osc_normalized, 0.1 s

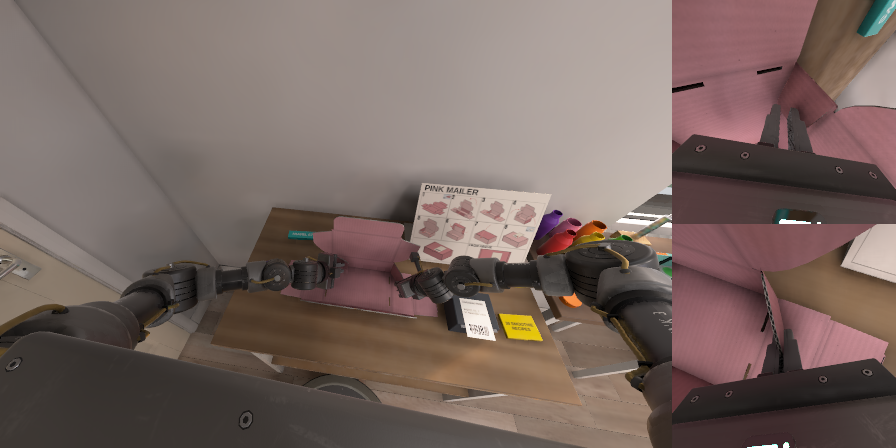R 514 -153 18, 40 27 -88, 56 -83 0, 2. L 524 66 47, 58 -41 -70, 78 2 63, 12. Base. Camera 123 13 768, 64 11 -76, 17 -99 0

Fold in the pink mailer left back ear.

[0.000, 0.000, 0.000, 0.000, 0.000, 0.000, 0.99, -0.075, 0.054, 0.084, -0.014, 0.026, -0.017, 0.78, 0.000, 0.000, 0.000]
